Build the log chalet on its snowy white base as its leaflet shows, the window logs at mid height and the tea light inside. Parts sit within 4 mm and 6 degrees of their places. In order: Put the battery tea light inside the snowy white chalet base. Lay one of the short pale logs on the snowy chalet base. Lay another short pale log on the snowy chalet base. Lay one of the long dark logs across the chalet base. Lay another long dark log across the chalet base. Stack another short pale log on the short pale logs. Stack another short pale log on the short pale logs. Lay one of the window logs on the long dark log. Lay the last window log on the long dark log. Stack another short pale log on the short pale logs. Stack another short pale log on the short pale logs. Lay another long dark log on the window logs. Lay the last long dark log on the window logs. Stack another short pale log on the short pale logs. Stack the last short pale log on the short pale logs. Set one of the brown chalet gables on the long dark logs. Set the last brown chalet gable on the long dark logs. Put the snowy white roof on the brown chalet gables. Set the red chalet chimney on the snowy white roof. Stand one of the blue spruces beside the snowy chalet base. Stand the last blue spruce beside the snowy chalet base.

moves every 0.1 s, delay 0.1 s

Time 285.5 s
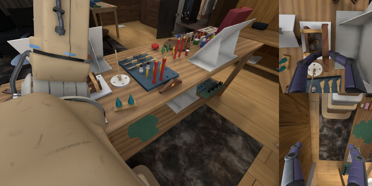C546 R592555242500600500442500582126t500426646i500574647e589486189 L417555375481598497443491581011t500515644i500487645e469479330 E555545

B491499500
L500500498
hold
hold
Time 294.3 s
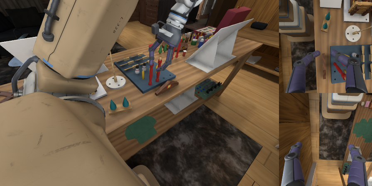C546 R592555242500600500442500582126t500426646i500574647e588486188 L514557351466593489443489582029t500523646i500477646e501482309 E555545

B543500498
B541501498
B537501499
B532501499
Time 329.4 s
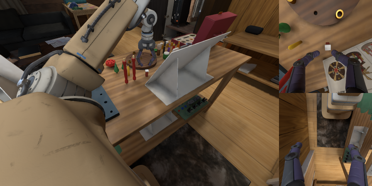C546 R591554242500600500442500582126t500426646i500574647e588485187 L508585401500600500599500514032t500524646i500476647e490508346 E555545

hold
hold
L499500498500500500500
hold
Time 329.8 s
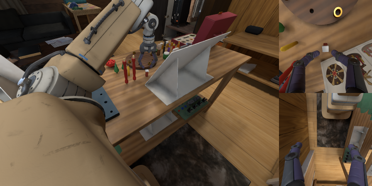C546 R591554242500600500442500582126t500426646i500574647e588485187 L509588401500600500599500514032t500524646i500476647e492510346 E555545

hold
hold
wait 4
L499507498
L499513498
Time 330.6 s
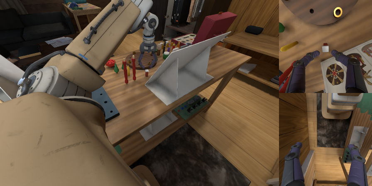C546 R591554242500600500442500582126t500426646i500574647e588485187 L509588401500600500599500514032t500524646i500476647e492510346 E555545

L500520498
L500523498500499500500
L499520498
L499513498
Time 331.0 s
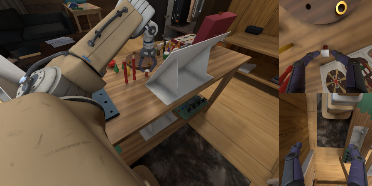C546 R591554242500600500442500582126t500426646i500574647e588485187 L509596401500600500599500515032t500524646i500476647e493514347 E555545

hold
hold
L499500498
hold
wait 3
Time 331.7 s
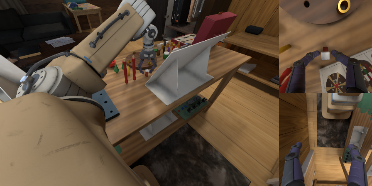C546 R591554242500600500442500582126t500426646i500574647e588485187 L509598401500600500599500515032t500524646i500476647e494516347 E555545

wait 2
Lt500488500i500512500
hold
Lt500494500i500506500
Lt500493497i500512496
Lt500486493i500521490
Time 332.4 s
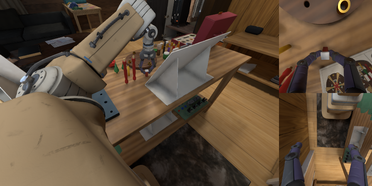C546 R591554242500600500442500582126t500426646i500574647e588485187 L509598401500600500599500515015t500515646i500484647e494516347 E555545

Lt500481491i500527486
L499498498t500481491i500527486
L499493498t500480491i500528485
L497483498i500529485
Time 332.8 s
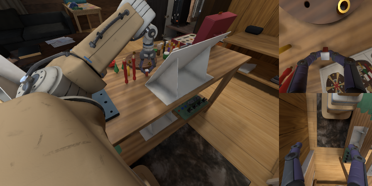C546 R591554242500600500442500582126t500426646i500574647e588485187 L509598401500600500599500515010t500513645i500487646e494515347 E555545

L495470497
L492457496t500481491i500528485
L489448494
L486442494t500482491i500527486
